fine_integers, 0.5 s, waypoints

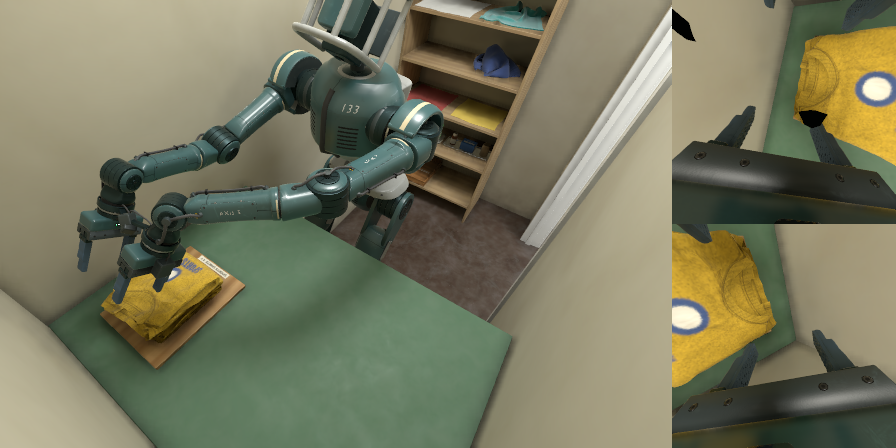R 741 -121 988, 57 6 -82, 81 11 57, 77. L 724 10 988, 57 -12 -81, -82 -11 -56, 77. Base. Camera 745 568 1633, -52 -44 -73, -68 74 3
74085,-12068,98782,17562,19998,6084,7697,72422,953,98842,-19904,18548,-7555,7742,0,0,0

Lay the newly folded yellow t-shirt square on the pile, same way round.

70572,-11984,102811,17995,20508,5392,7697,68887,990,102761,-20496,18959,-6979,7742,-206,0,0
